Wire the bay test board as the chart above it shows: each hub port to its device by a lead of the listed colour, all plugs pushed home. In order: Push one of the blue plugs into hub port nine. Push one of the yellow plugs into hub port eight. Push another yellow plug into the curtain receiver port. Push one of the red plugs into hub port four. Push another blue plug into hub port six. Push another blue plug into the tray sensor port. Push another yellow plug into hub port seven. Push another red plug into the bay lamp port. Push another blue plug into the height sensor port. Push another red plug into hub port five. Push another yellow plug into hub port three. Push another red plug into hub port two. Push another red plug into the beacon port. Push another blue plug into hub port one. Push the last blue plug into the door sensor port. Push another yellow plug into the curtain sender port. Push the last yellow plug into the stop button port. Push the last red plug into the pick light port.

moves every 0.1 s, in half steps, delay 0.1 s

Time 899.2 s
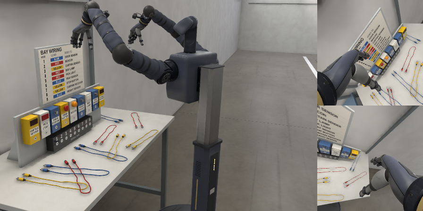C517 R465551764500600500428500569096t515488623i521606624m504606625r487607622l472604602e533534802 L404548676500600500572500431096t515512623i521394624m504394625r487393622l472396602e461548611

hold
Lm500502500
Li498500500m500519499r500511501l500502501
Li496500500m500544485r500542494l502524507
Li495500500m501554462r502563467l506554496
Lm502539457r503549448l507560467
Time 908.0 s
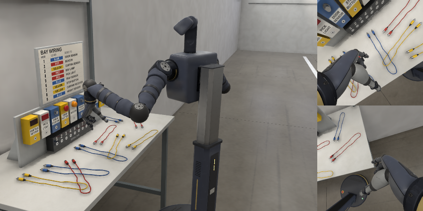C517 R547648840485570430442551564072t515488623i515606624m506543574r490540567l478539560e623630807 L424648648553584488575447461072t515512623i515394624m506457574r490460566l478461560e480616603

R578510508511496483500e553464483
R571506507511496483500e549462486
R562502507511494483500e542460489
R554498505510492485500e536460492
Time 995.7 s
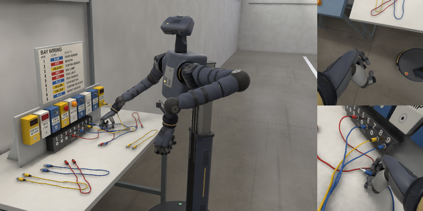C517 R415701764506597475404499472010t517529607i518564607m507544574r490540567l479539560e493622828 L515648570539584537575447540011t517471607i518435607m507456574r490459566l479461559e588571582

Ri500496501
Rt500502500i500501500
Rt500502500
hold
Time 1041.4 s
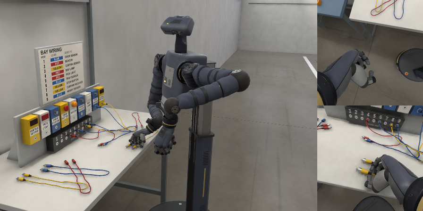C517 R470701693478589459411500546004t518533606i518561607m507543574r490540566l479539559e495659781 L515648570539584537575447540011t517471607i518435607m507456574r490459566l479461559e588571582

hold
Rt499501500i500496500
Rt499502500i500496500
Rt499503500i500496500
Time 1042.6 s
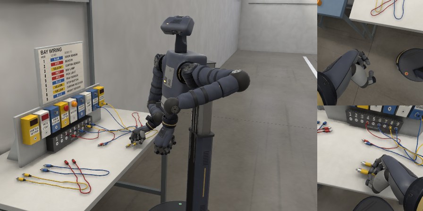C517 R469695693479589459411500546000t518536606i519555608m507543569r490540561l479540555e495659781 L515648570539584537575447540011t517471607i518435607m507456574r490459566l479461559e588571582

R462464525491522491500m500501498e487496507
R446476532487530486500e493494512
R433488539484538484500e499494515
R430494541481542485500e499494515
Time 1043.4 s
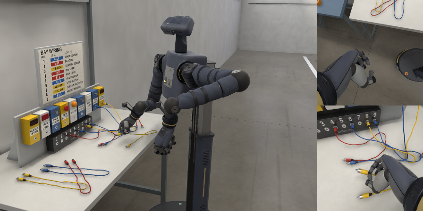C517 R442687708471581450451532581000t517536606i519555608m507544566r490541560l479541554e493657786 L515648570539584537575447540011t517471607i518435607m507456574r490459566l479461559e588571582

R432496536478542490500t501504498m500500499l500500499
R432494536477540492500t501505498i501495498m500500498r499501498l500500498
R432494536477540492500t501506497i501494497m500500497r499501498l500501498
R431494535476542494500t501507497r500501498e492502489
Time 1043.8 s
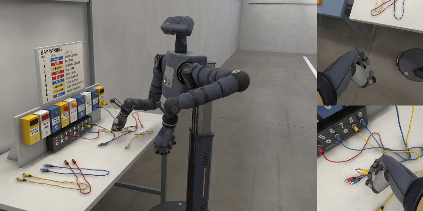C517 R429686715462576447476548585000t518536606i519554608m507544565r490542558l478541552e493657785 L515648570539584537575447540011t517471607i518435607m507456574r490459566l479461559e588571582

R429494534477542496500r500501498e500506475
R429494534476542498500m500501499e510512460
R432494533475540500500i501494497e514516449
R434498530478536502500e508514447
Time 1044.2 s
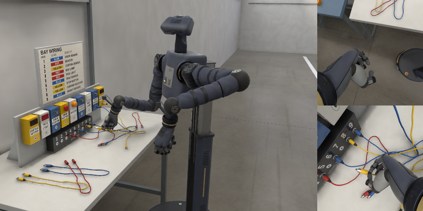C517 R412685722448567448504563577000t518536606i519554608m507545563r490543556l478542551e494659779 L515648570539584537575447540011t517471607i518435607m507456574r490459566l479461559e588570582

R439504528482532504500
R446512523487522502500
R455520519493512501500
R462524516496506503500t500506497i501495497
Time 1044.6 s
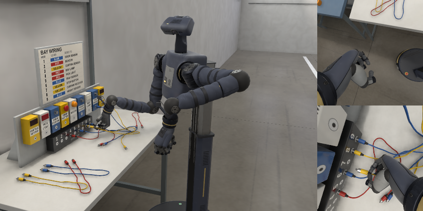C517 R398687728436560452518573566000t518536606i519554608m507545563r490543556l478542551e492660770 L515648570539584537575447540011t517471607i518435607m507456574r490459566l479461559e588571582

R471524512t500505498
R480518507502500501500t500503499i500497499m500499501r500500501
R488510505m500499502l500499501
R492504502t501504498i501496498
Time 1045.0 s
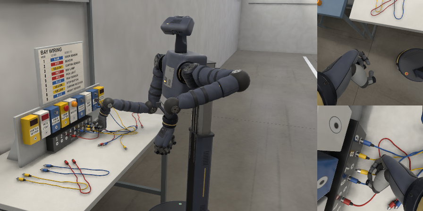C517 R394691730435560452518573566000t517536607i519554608m507545563r490543557l478542551e490660770 L515648570539584537575448540011t517471607i518435607m507456574r490459566l479461559e588571582

Rt501505497i501495497
Rt501506497i501494497l501500500
Rt501507497i501494497m500501499r500500499l501501499
hold
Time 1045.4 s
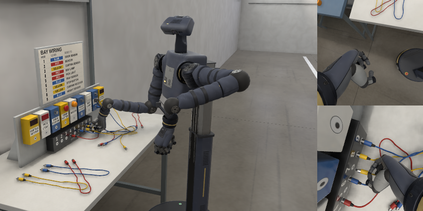C517 R393691730435560452519573566000t517536606i519554608m507544564r490543557l478541552e490660770 L515648570539584537575448540011t517471607i518435607m507456574r490459566l479461559e588571582

hold
R497500501500502500500m500500499
R496500503500506500500
R495500502500510500500
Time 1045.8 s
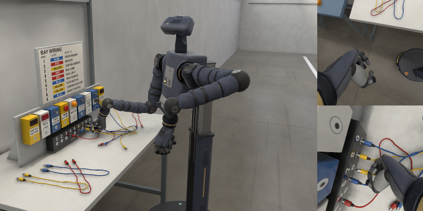C517 R393691731434560454520573565000t517536606i519554608m507545563r490543556l479542551e490660769 L515648570539584537575448540011t517471607i518435607m507456574r490459566l479461559e588571582

R495500502500512500500
R495500502500508500500
R494500503
R491500504
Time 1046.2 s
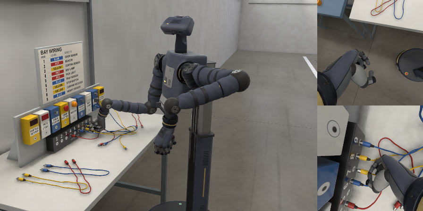C517 R392691731431560458524573564000t517536606i519554608m507545563r490543556l479542551e489660767 L515648570539584537575447540011t517471607i518435607m507456574r490459566l479461559e588571582

R488500505500500500500
R489498503
R490498501
hold
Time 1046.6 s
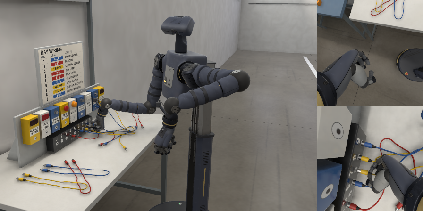C517 R390691732431560458525573564000t517536606i519554608m507545563r490543556l479542551e488660767 L515648570539584537575448540011t517471607i518435607m507456574r490459566l479461559e588571582

hold
hold
R495500502
hold
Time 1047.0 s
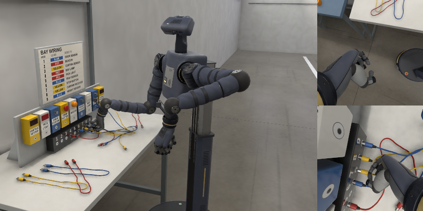C517 R390691732431560458525573564000t517536606i519554608m507545563r490543556l479542551e488660767 L515648570539584537575448540011t517471607i518435607m507456574r490459566l479461559e588571582

hold
hold
R492498502t502508496i502492496
R488496505
R485494506i501492495
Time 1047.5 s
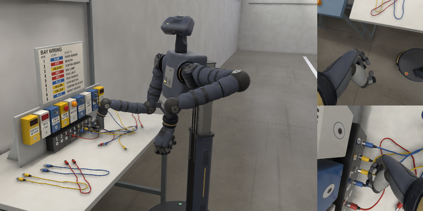C517 R390691732431560458525573564000t517537606i520554608m507545563r490543556l479542551e488660767 L515648570539584537575448540011t517471607i518435607m507456574r490459566l479461559e588571582

R483492507
R480494507
R480496507
R480496507
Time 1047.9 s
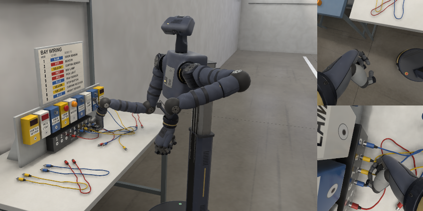C517 R389690732432560458525573564000t517537606i519554608m507545563r490543556l479542551e486659766 L515648570539584537575448540011t517471607i518435607m507456574r490459566l479461559e588571582

Re488496509
hold
hold
R488498505l499500500
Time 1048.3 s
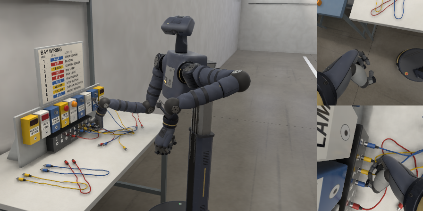C517 R388690732431560459525573563000t517537606i519554608m507545563r490543556l478542551e486659767 L515648570539584537575448540011t517471607i518435607m507456574r490459566l479461559e588571582

R491498504t501504497i501496497m500499503r500499502l500499501
R496498503t501497499i500504499m499498507r500497504l500499502
R499500502t501493502i499510500r500498508l501498504
R503500499t501492501i499510500m500500504l501498507
R505498498t500494501i499508501m500500502r500500504
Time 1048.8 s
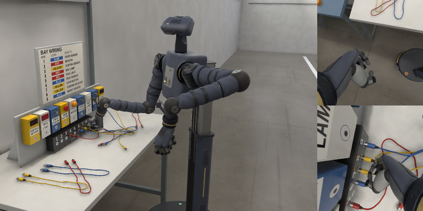C517 R388690732431559459525573564005t518532607i518562607m506543569r490540563l478540555e486659767 L515648570539584537575447540011t517471607i518435607m507456574r490459566l479461559e588571582

R508492498t500498500m500500505r500500502l500500505
R514484496
R523472492501496498500r500500501l500500501
R530464487503494499500l500500499
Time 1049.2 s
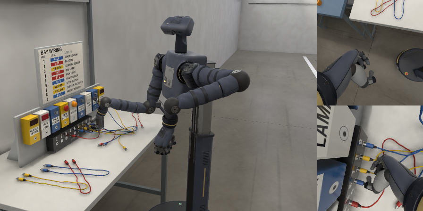C517 R390688732431559458524573564011t518529607i517567608m506543574r490540566l479539560e487659767 L515648570539584537575447540011t517471607i518435607m507456574r490459566l479461559e588571582

R534466480508486498500i500498500
R534472475512476495500
R531482469518464496500e489494521
R527494467523454496500e483490527
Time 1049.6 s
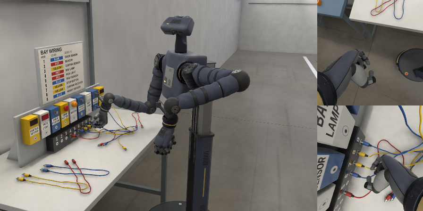C517 R399680727439564454517568572011t518529607i517566608m506543574r490540566l478539560e487659769 L515648570539584537575447540011t517471607i518435607m507456574r490459566l479461559e588571582

R528502465527450496500e480490523
R529504463528450499500e482492520
R529506463529450502500e483492518
R527506462529452505500e482490515
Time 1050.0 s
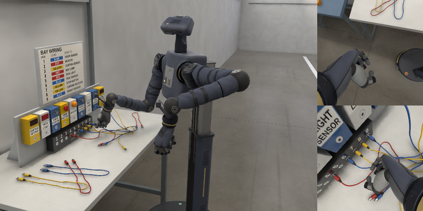C517 R405681720456574449492554584011t518529607i517566608m506543574r490540566l478539560e485658773 L515648570539584537575447540011t517471607i518435607m507456574r490459566l479461559e588571582

R527506462530452507500e483490514
R530508462529452509500e486492513
R530506462529452514500e486492513
R528504461529454518500e487492511
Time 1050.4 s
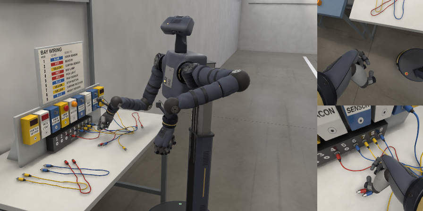C517 R412683710471584454454529584011t518529607i517566608m506543574r490540566l478539560e480655777 L515648570539584537575447540011t517471607i518435607m507456574r490459566l479461559e588571582

R527506462526456519500e490494510
R525508466523460520500e493494510
R522516473518468517500e497496510
R514524483511478513500
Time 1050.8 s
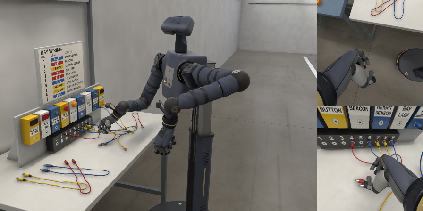C517 R418685703472588462427505568011t518529607i517566608m506543574r490540566l478539560e478654779 L515648570539584537575447540011t517471607i518435607m507456574r490459566l479461559e588570582

R507526490505488507500
R504520497
R501512498
hold
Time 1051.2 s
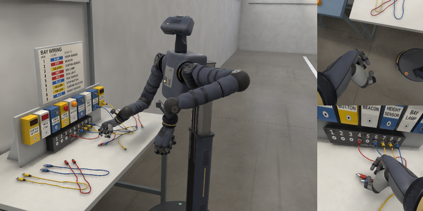C517 R420690701471588464422499562011t518529607i517566608m506543574r490540566l478539560e479654779 L515648570539584537575447540011t517471607i518435607m507456574r490459566l479461559e588570582

hold
hold
R492504493
R485512482500498500500
